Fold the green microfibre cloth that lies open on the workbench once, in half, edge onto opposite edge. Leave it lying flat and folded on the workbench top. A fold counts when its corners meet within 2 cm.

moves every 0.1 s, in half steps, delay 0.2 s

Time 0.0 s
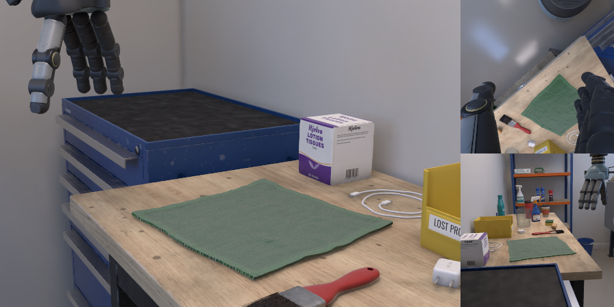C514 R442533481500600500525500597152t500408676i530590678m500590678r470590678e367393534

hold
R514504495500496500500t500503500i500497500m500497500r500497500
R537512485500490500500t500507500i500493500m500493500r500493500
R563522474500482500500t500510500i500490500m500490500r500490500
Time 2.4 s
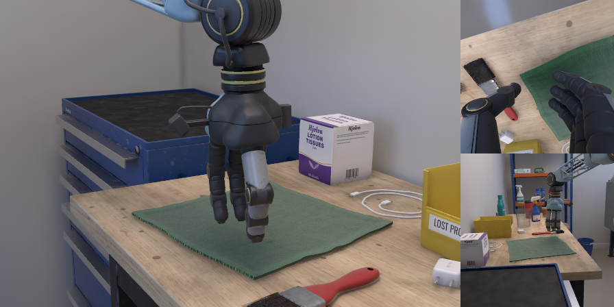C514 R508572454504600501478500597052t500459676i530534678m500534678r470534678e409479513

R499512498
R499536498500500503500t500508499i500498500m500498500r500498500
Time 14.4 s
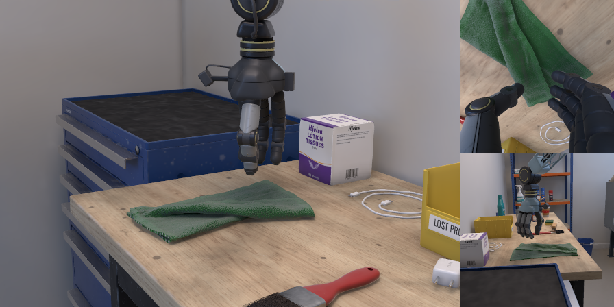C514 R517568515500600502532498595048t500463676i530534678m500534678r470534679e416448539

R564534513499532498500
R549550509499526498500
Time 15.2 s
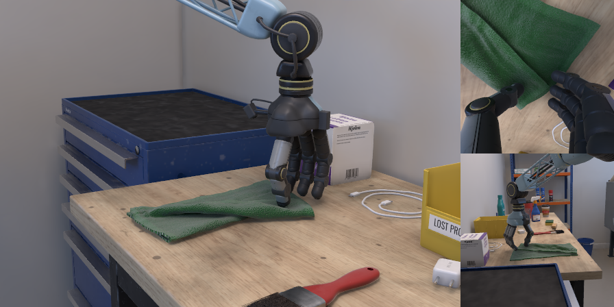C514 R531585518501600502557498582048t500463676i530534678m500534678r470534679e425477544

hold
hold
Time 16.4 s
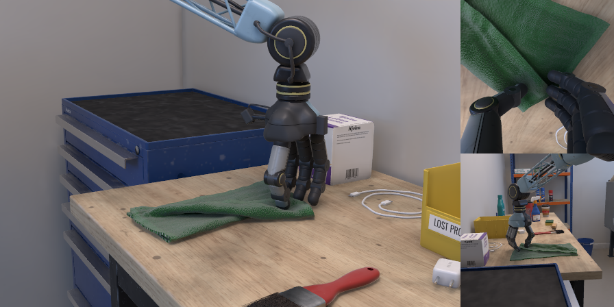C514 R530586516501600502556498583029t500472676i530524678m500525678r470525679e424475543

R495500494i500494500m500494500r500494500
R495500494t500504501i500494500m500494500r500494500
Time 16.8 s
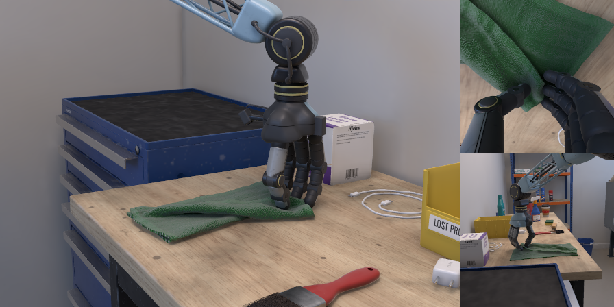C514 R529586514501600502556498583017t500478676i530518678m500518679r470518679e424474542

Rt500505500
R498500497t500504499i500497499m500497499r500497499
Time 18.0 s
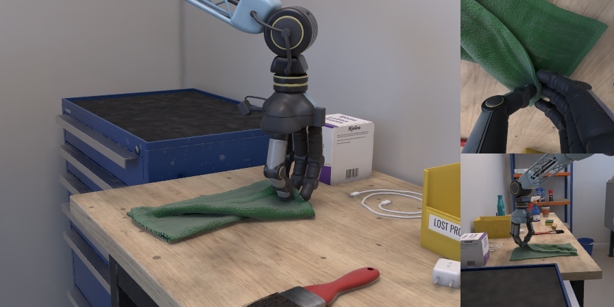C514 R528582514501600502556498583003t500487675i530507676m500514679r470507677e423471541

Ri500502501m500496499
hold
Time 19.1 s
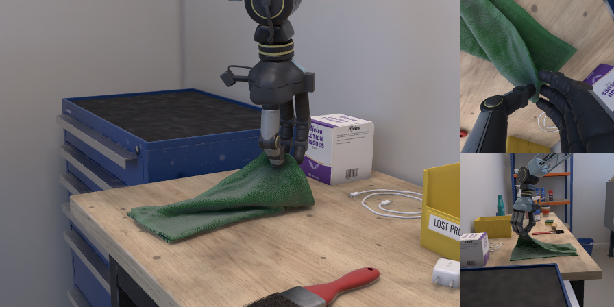C514 R523564520508597521534478591005t500485675i530509678m500513679r470509677e414452531

R477502557526474495500
R478518558525476497500
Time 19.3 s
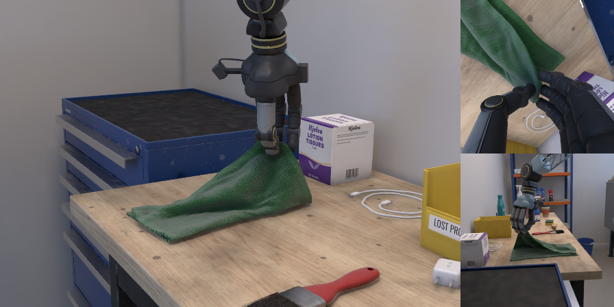C514 R520562527508594532521467592005t500485676i530509678m500513679r470509678e411451527

R480536557522478496500
R485552553519482499500
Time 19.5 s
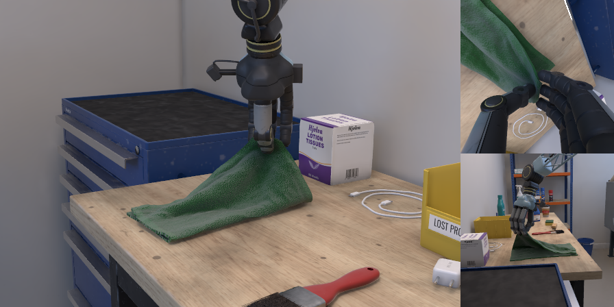C514 R518564533506591540513459590005t500485676i530509678m500513679r470509678e410452524

R493560545514488499500
R501560534510490500500
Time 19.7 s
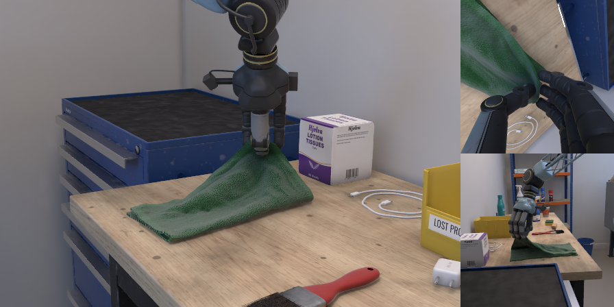C514 R516570539504589546507454588005t500485676i530509678m500513679r470509678e410456523

R504550522507494500500
R503536515504496499500
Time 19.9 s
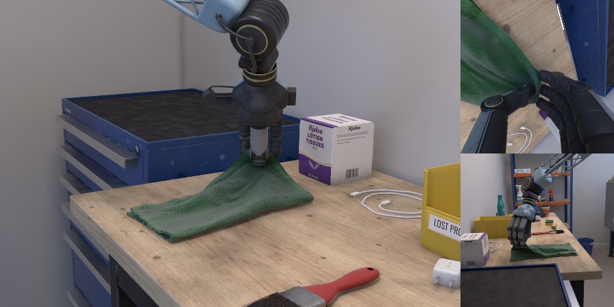C514 R517576542502587549504451587005t500485676i530509678m500513679r470509678e412462522

R502518506
hold
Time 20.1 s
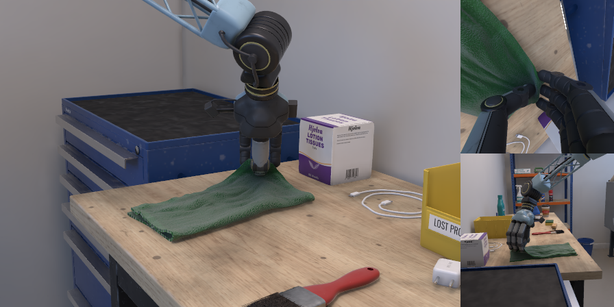C514 R517579543502587550504450586005t500485676i530509678m500513679r470509678e413467522

hold
hold
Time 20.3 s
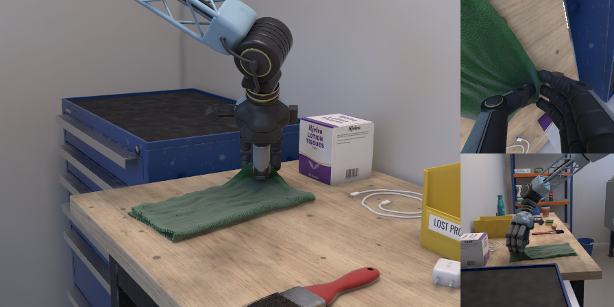C514 R517580543502586550503450586005t500485676i530509678m500513679r470509678e413467522

R500498503
R500496507t500497501i500505501m500501500r500505501
R500494510t500488501i500515501m500511500r500515501
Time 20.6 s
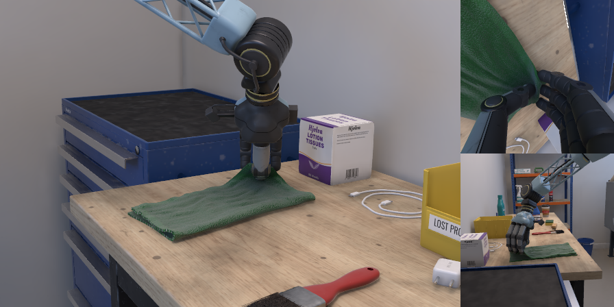C514 R517579543502587550503450586005t500485676i530509678m500513679r470509678e413467522

R500490510t500480500i500520500m500520499r500516500
R502486509t500481500m500519499r500520500
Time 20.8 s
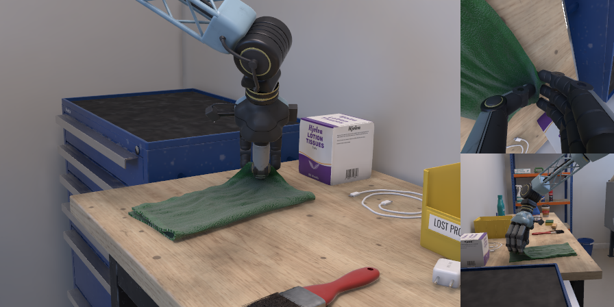C514 R517579544502587550503450586009t500482676i530514678m500515679r470513678e413466523

R502480506t500487499i500514500r500515500
R501468502493500500500m500506500
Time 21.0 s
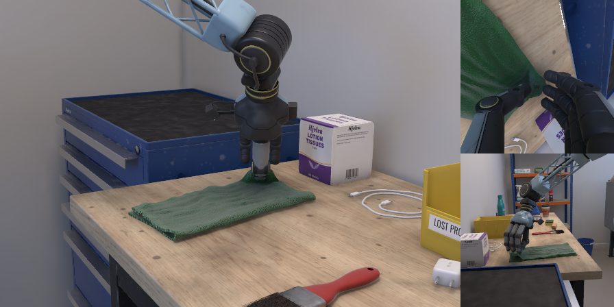C514 R517578545502587550503450586035t500470676i530526678m500528678r470524678e413465523

R499454496483500500500
R494438492474500502500
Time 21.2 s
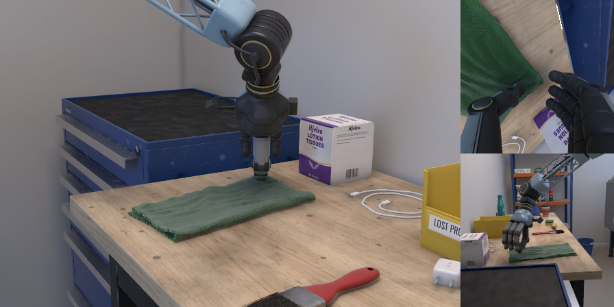C514 R517575545502587549503451587045t500465676i530532678m500533678r470533678e413462524

R489428486468500501500m500501500
R477424479464500502500e488394558
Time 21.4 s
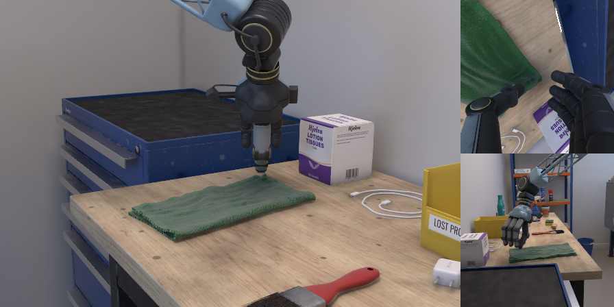C514 R517567544502592538504462592047t500464676i530534678m500534678r470534678e412454527

R465426473462500503500e480392564
R461434474464500502500
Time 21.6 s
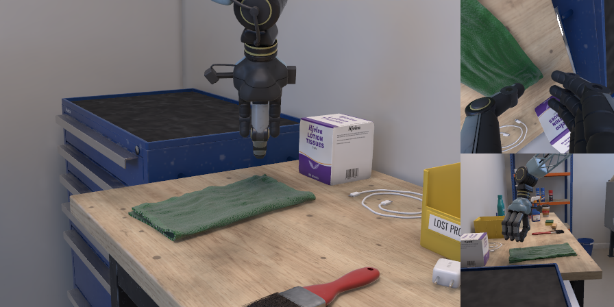C514 R514559541502597526504474597047t500464676i530534678m500534678r470534678e411443533

R458442474467500502500
R462454476472500503500
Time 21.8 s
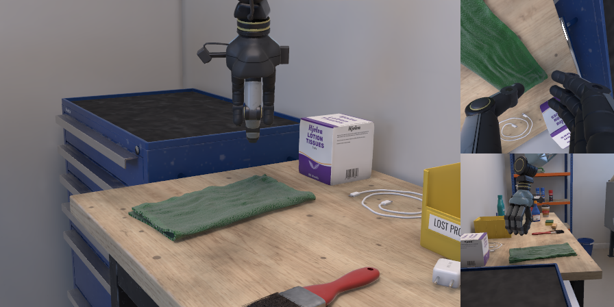C514 R511554539502599516504484599047t500464676i530534678m500534678r470534678e408432539

R471464481478498504500
R484482489487500502500
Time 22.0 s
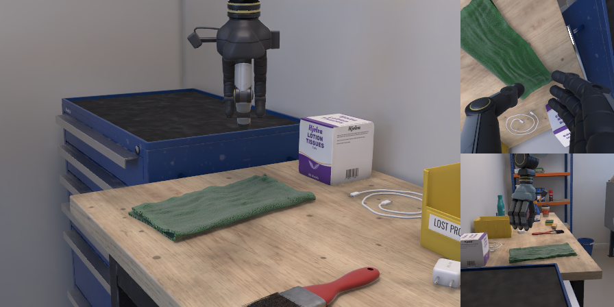C514 R507549536501600506504494600047t500464676i530534678m500534678r470534678e405424544

R495494496
R499500498498500501500
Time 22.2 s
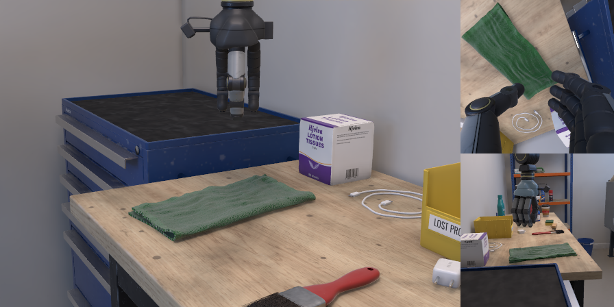C514 R505547535501600501504499600047t500464676i530534678m500534678r470534678e404421547

hold
hold
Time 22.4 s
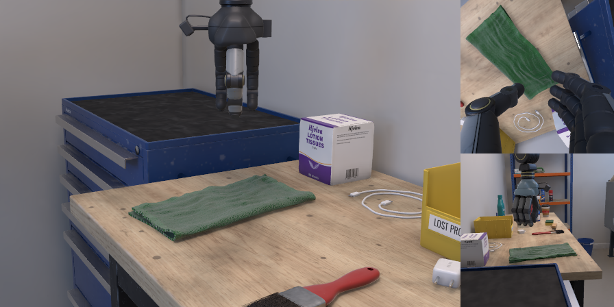C514 R504547534500600500504500600047t500464676i530534678m500534678r470534678e404421547

hold
hold
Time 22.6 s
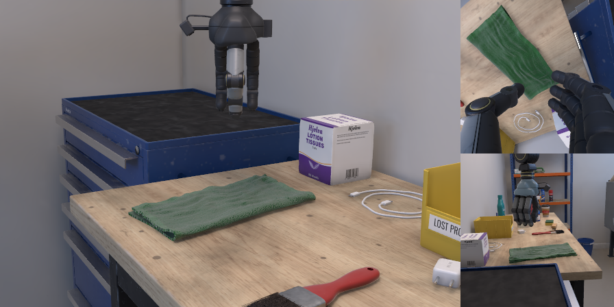C514 R505547535500600500504500600047t500464676i530534678m500534678r470534678e404421547

hold
hold
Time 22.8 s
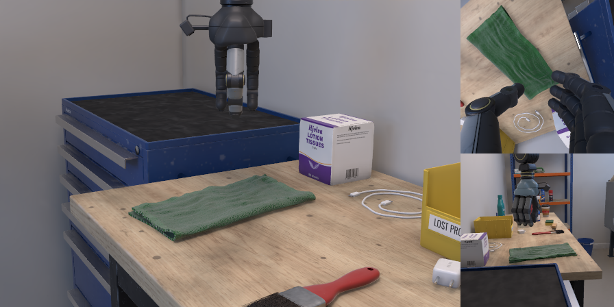C514 R505547535500600500504500600047t500464676i530534678m500534678r470534678e404421547

hold
hold
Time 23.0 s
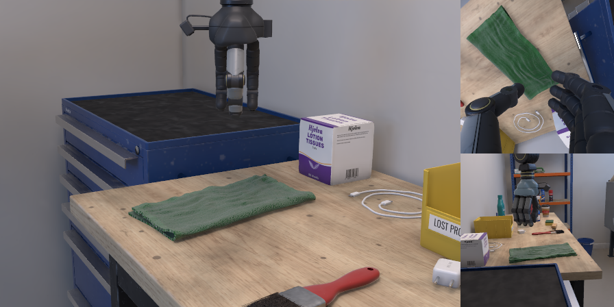C514 R505547535500600500504500600047t500464676i530534678m500534678r470534678e404421547

hold
hold
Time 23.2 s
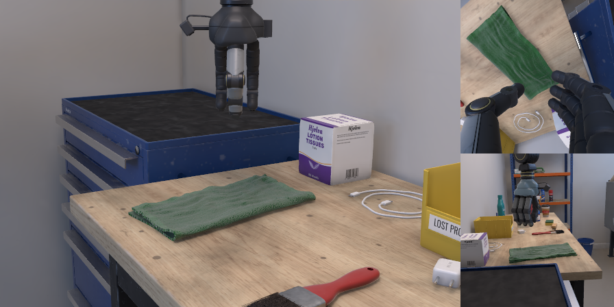C514 R505547535500600500504500600047t500464676i530534678m500534678r470534678e404421547

done
